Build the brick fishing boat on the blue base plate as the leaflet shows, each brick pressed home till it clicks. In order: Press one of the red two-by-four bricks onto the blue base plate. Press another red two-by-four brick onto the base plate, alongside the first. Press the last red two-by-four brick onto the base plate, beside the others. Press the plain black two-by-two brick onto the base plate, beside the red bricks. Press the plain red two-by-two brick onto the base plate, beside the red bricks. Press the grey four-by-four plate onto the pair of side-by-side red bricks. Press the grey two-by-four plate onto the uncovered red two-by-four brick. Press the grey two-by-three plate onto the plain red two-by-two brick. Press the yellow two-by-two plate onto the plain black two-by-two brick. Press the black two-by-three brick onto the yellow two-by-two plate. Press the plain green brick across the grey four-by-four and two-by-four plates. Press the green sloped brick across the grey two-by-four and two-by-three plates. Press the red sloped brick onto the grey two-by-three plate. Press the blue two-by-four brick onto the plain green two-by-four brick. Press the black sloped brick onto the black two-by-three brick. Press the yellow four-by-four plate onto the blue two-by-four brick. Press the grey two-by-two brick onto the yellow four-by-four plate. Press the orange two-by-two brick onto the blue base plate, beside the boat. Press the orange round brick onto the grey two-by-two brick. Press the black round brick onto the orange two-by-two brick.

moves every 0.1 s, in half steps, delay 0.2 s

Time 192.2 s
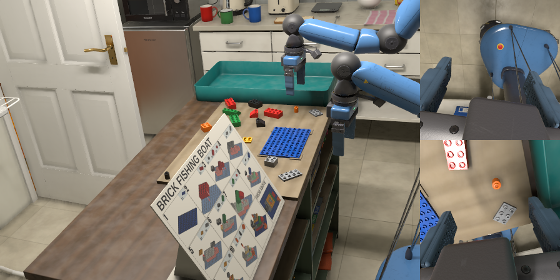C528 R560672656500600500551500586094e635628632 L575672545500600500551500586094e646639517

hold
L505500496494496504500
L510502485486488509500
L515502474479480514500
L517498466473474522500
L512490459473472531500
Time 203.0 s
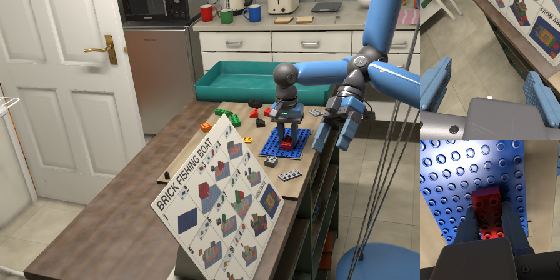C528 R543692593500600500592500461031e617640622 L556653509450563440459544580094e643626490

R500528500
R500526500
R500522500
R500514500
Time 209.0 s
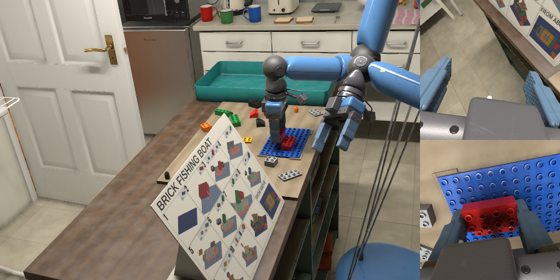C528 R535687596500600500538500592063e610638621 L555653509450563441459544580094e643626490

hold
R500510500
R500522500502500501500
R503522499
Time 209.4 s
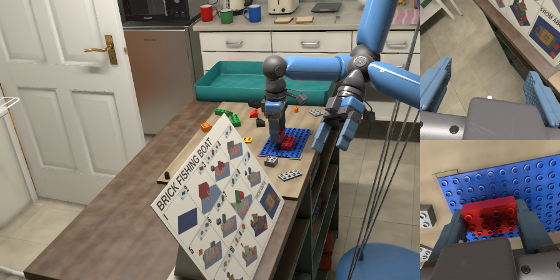C528 R535688596500600500538500592063e610638621 L556653509450563441459544580094e643626490

R503516499
R503512499
R500508500
R502506501
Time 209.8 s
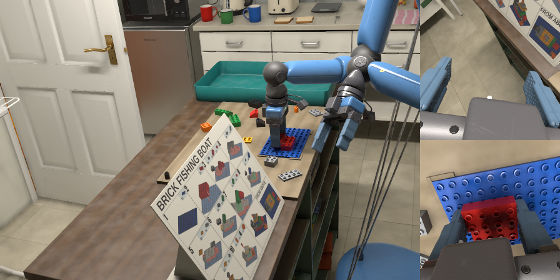C528 R535692596500600500538500592063e611639621 L555653509450563441459544580094e643626490

R500506500
R500510500
R500516500
R500522500
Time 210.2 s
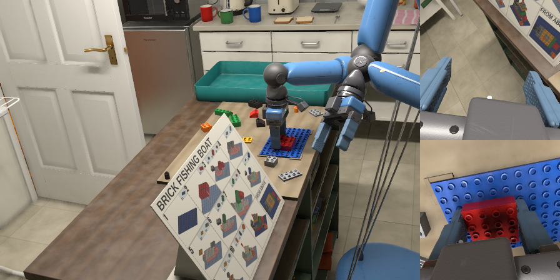C528 R535692596500600500538500592063e611638621 L556653509450563441459544580094e643626490

R500528500
R500526500
R500524500
R500514500
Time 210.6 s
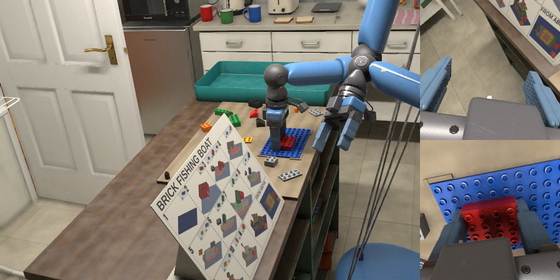C528 R535693596499600501538500592063e611638621 L556653509450563441459543580094e643626490

R500506500
R500504500
R500502500
hold
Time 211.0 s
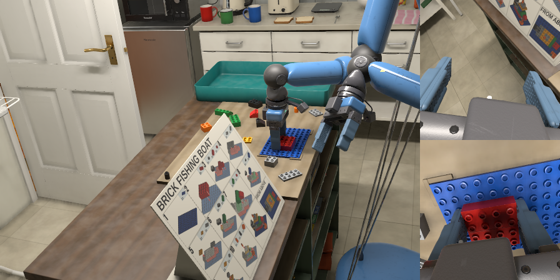C528 R535693596499600500538500592063e611639622 L556653509450563441459544580094e643626490

hold
R500502500500500500510
R500502500500500500509
hold
hold
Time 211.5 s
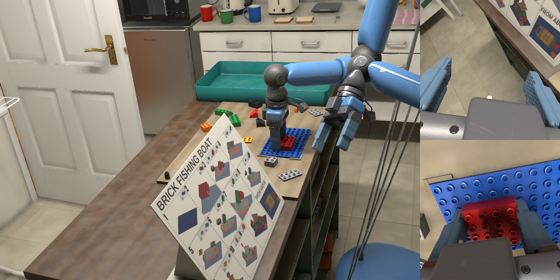C528 R535693596499600501538500592063e611639622 L556653509450563441459544580094e643626490

hold
hold
R500490500 L492498507503500504500
R500474500 L476496521503500511500
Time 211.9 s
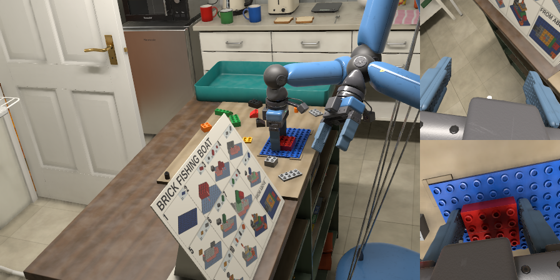C528 R535694596499600501538500592072e611639622 L556653509450563441459544580094e643626490

R501462512500494500500 L454494542512498508460
R501458534501482498500 L433494565523498498460
R502468566501464498506 L421494579530500490460
R506482598498446499500 L415494587537500485500
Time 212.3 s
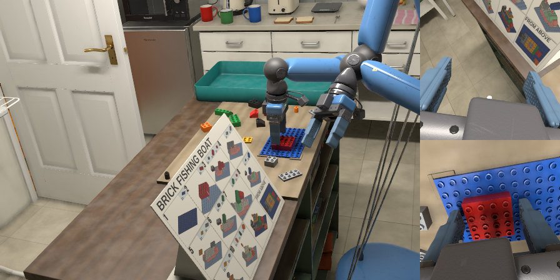C528 R536686599499600501532499595072e612639622 L546652518448566446457534584094e636633500

R509492615498432499500 L414494589540500483464
R507498618500424500500 L414492589543500482500
R507500618503422499500 L421498583541500481500
R507500618503422499500 L428506575538502483500
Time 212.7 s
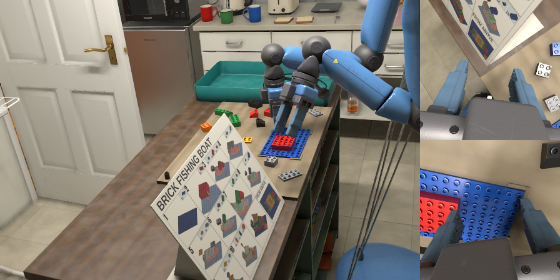C528 R537684623500600499484501599078e615640628 L527651537458585469459513591051e612641522

R508504616502426501500 L440522564531502482500
R508512612502434501500 L456544551527500478500
R507522591503448499500 L471570539524500476500
R502530557503466499500 L484592528522500475500
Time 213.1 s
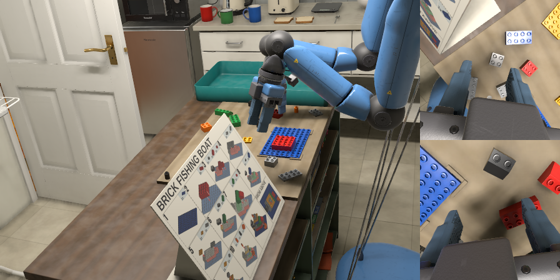C528 R538685649500600499434500575078e615640633 L513656551472596492460496592046e593641530

R501526528500482500500 L494606515516500477500
L500612504508500484500
R500502500 L505600498501500485500
L511574497495500479500
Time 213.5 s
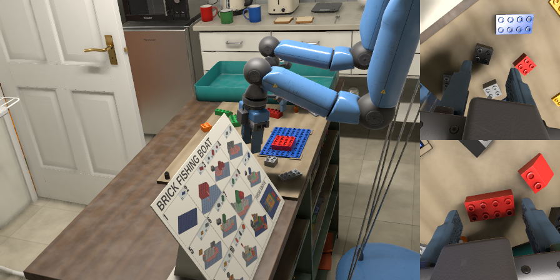C528 R539690657500600499423501563078e615640635 L510678556488599503459492591046e591640530

L508544497494500481500
L504518500496500491500
hold
hold
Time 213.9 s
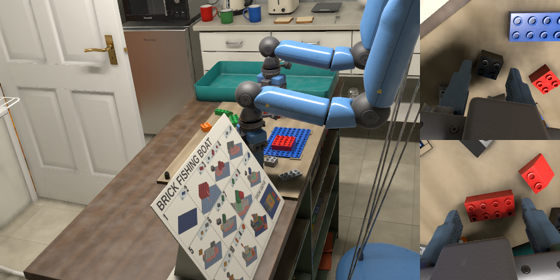C528 R539690657500600499423500563078e615640634 L511689555500600500458500591046e587639531

R501498498
hold
hold
R498500499
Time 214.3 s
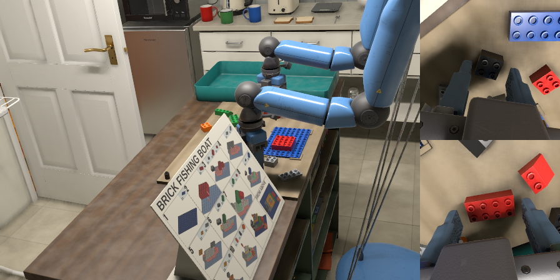C528 R539690657500600500423500563078e615640634 L512689555500600500459500591046e587639531

L503500499
hold
hold
L500498500
L498500499500502500500
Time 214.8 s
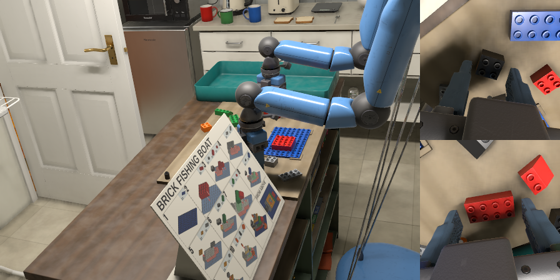C528 R538690657500600500423500563078e615639634 L512689555500600500459500591046e588639531

R502510501 L498504499500516500500
R502520501 L498508499500528500500
R502522501 L498514499500520500500
R500518500502500501460 L498520499
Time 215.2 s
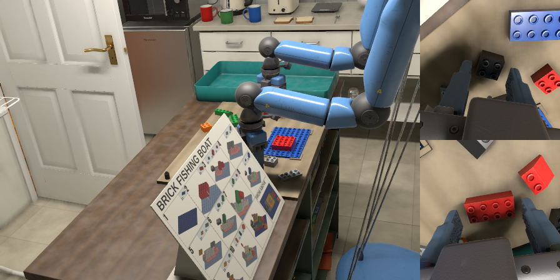C528 R539691657500600500423500563078e615640634 L512690555500600500466500594046e587639531

R500510500502500501460 L500520500
R501502498500500500460 L500518500500500500460
L500510500500500500460
R500500500500500500460 L500502500500500500460
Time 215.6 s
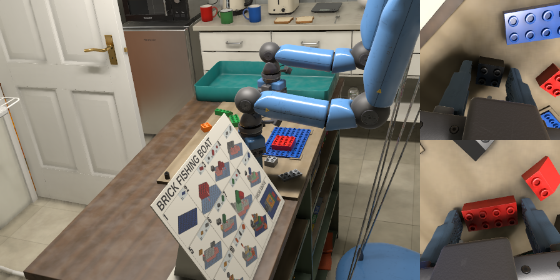C528 R539695657500600500423500563073e615640634 L511694555500600500472500596046e587639531

R500500500500500500490
R500500500500500500490 L500498500500500500465
R500500500500500500490
L500500500
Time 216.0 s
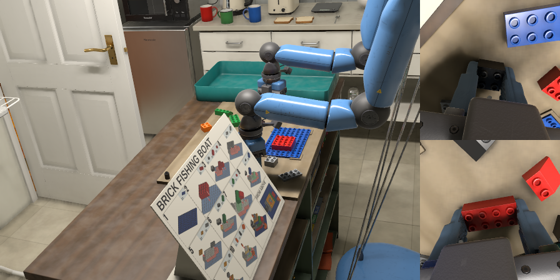C528 R539695657500600500423500563063e615640634 L511695555500600500472500596031e587639531

hold
R500498500
R500486500
R500472500 L502496501
R500460500 L502478501500496500500
R500458500 L506458505500490500500
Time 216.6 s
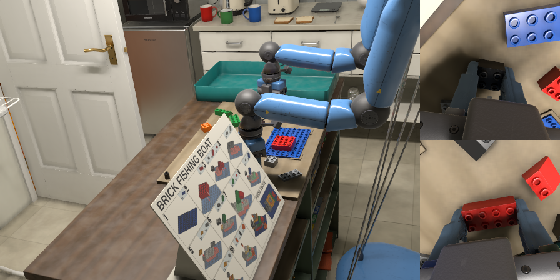C528 R539692657500600500423500563063e615640634 L511695555500600500472500596030e587639531

R500472500 L526450529500470500500
L546452555500450500500
L561464574500434500500
R502500501 L569478585501424498500
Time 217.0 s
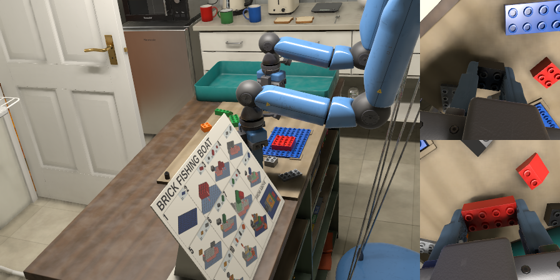C528 R538686657500600500423500563063e614639634 L515686559500600500456500590030e590640531

L571492586501424498500
L565506579501432498500
L545520552501454498500
L524530528501474498500
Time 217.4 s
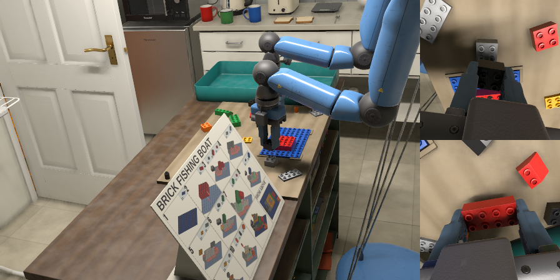C528 R539686657500600500423500563063e615639635 L530682578500600500416500554030e594640534

L508522511
L502508501502498501500
L500500500
hold
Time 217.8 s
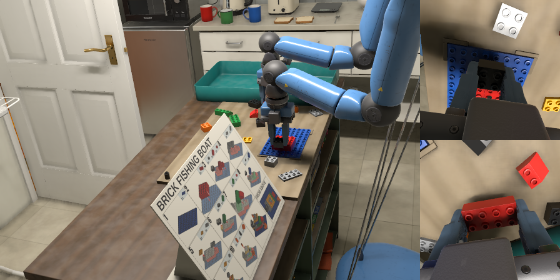C528 R539686657500600500423500563063e615639634 L534687583501600500408501538030e595641533

hold
hold
hold
L499510497498500499500
L499520497497498501500
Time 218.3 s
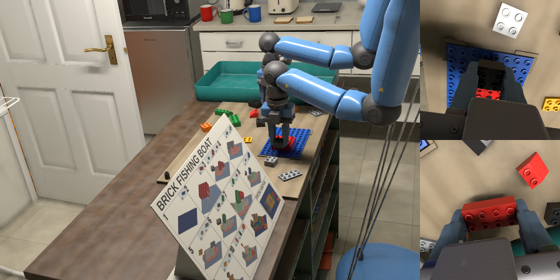C528 R539686657500600500423500563063e615639634 L534687583500600500408500538030e595641533

L500522500
L501518503
L502510501
L500506500
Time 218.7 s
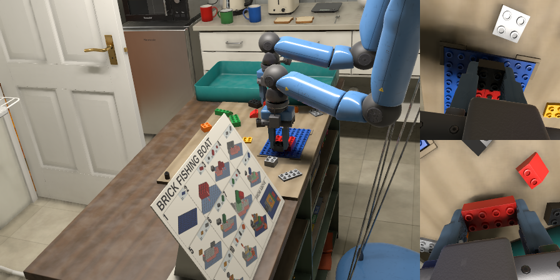C528 R539686657500600500423500563063e615639634 L534691583500600499407500537030e596641533

L500506500
L500506500
L500508500
L501512498
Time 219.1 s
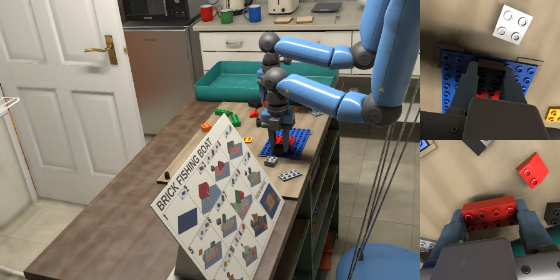C528 R539686657500600500423500563063e615639634 L534692583500600499407500537030e596641533

L501518498
L501524498
L501524498
hold
